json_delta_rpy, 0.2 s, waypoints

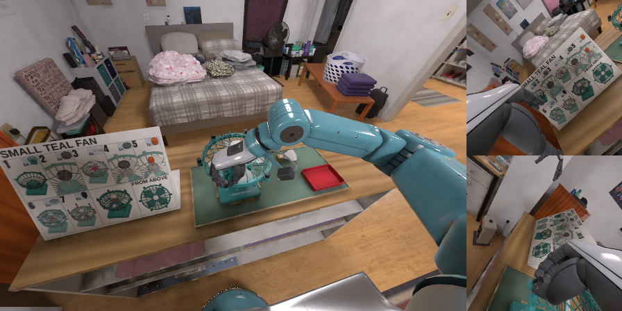R 401 -62 195, 2 8 -100, 32 95 8, 6, tips 15 36 124, 24 58 125, 7 57 125. L 301 427 317, 0 0 -100, -100 0 0, 96, tips 15 12 123, 21 -106 124, 4 -106 125. Base. Head -14 46. Camera 160 -20 549, 68 -17 -72, -25 -97 0

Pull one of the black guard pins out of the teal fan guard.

{"right": {"position": {"x": -0.5, "y": 0.2, "z": 18.8}, "rotation": {"roll": 0.3, "pitch": -0.1, "yaw": -0.3}, "grip": 0.00, "thumb": {"thumb_x": 1.0, "thumb_y": 11.0, "thumb_z": -3.5}, "index": {"index_x": -1.0, "index_y": -6.0, "index_z": -1.5}, "middle": {"middle_x": -0.7, "middle_y": -5.4, "middle_z": -2.1}}, "left": {"position": {"x": -0.5, "y": 0.1, "z": 0.1}}, "base": {"forward": 0.0, "left": -0.2, "turn_left": 0.0}}
